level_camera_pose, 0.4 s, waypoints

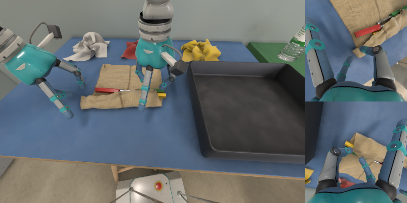R 5 223 237, 1 100 -1, -95 1 31, 26, tips 0 -20 123, 96 0 109, 0 19 123, -93 0 111. L -212 229 224, 38 91 14, 86 -41 31, 27, tips 0 20 123, 96 0 109, 0 -20 123, -94 0 110. Base. Head -9 52. Camera 278, 0 79 62, 100 0 0
R501556309501600499405501531026t500500500i500500500m500500500r500500500 L447557306538591514586459531027t500500500i500500500m500500500r500500500 B500500500 E500500

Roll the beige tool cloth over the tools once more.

R501561309501600499405501532026t500501500r497500497 L449564303539591514586459530027i500500501m500500499r497500498
